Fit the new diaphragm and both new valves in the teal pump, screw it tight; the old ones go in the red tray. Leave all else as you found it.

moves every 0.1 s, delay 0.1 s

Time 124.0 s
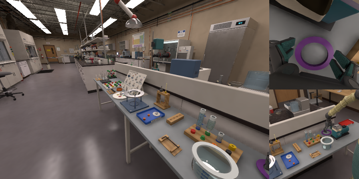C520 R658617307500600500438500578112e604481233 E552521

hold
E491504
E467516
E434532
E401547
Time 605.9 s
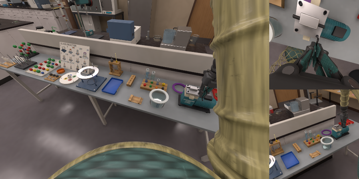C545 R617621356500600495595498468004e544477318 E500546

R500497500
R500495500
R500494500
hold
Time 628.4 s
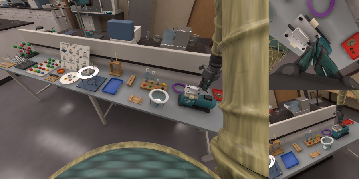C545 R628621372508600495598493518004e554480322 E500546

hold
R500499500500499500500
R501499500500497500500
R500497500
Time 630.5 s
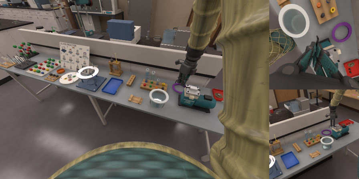C545 R583612376501600500586499550004e534469305 E500546

R446500503500490501500e501491487
R447500503500490501500e505492489
R446500504500490501500e501494492
R445499504500490501500e499497494
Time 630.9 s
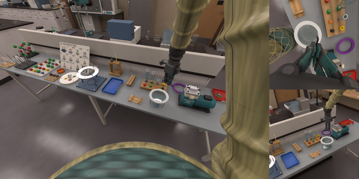C545 R559612377501600500578499562004e531466299 E500546

R445500504500490500500e500498496
R446500504500490500500e504499500
R447502505500490501500e506501504
R447505505500489501500e503504507
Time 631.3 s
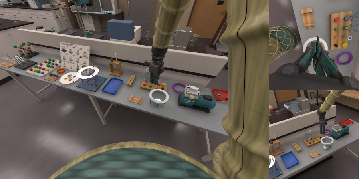C545 R536612379502600500568499574004e530465297 E500546

R447511504499488501500e497509512
R450519503498487502500e501513521
R459531503495487504500e510520535
R471541502491488505500e515529545
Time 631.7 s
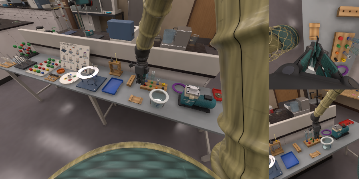C545 R513616380501600499554501584004e529469302 E500546

R485549501490490506500e518535550
R494552500490491506500e520538549
R499548499491491505500e518538543
R501543499493493503500e514535535
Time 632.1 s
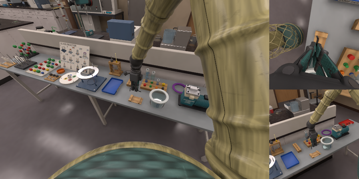C545 R504636380495599484539517591004e535483322 E500546

R501536499496496502500e508528526
R501529500499498501500
R500523500
R500518499
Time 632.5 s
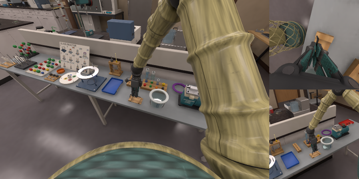C545 R505652380493597476531525592004e539496334 E500546

R500513500500500500500
R500509500
hold
hold
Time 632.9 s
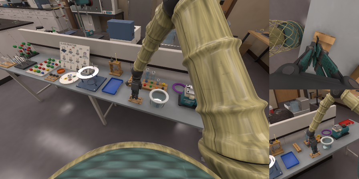C545 R505658380492597476531525592004e538500337 E500546

R501504503
R502505506
R503507509502500498500
R503508509505500497500
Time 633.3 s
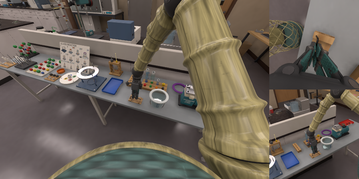C545 R505659382492597476530525592004e539501339 E500546

R502508507507501497500
R502508506509501496500
R502509505510500496500
R501509504510499496500
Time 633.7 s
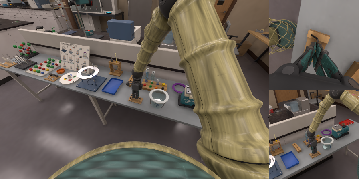C545 R506662385495599485532516593005e534501337 E500546

R500508502509500496500
R501508501508500496500
R501508500
hold
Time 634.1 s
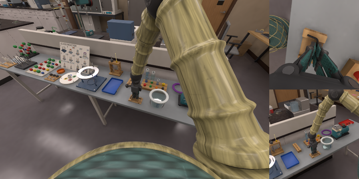C545 R507664387500600498532502595004e524501334 E500546

hold
hold
hold
R500500500500500500500
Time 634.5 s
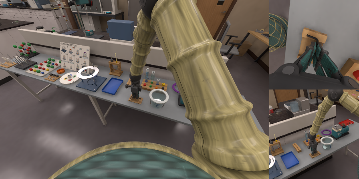C545 R507665387502600499532500595004e522501333 E500546

hold
hold
hold
R500500500500500500512
